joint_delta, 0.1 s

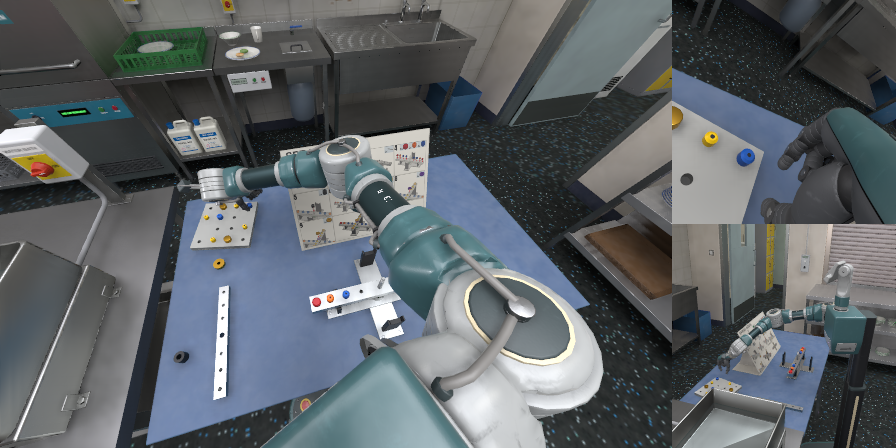R joints 76 19 -97 69 -139 78 -81, 686 -87 81, 3 -3 -100, 80 -60 4, 17, tips 15 25 125, 15 70 125, 6 44 74, -10 40 66, -21 39 60. Torso joints 800. Base. Head -35 54. Camera 115 -44 651, 48 -33 -82, -57 -82 0

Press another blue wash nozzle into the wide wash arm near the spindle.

R488429503347505467483501t500500500i500499500m500500499r500500500l500500500 B500500500
